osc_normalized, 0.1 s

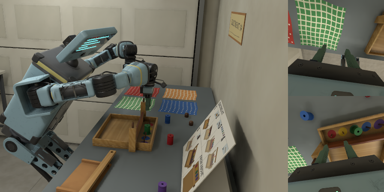R 576 -18 132, 0 0 -100, 1 -100 0, 50. L 420 273 183, 0 0 -100, -9 -100 0, 59. Base. Camera 722 -1405 662, -12 94 -32, 99 13 3

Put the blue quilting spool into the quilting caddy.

[0.000, 0.000, 0.000, 0.000, 0.000, 0.000, 0.10, 0.000, 0.000, 0.000, 0.000, 0.000, 0.000, -0.08, 0.123, 0.090, 0.002]
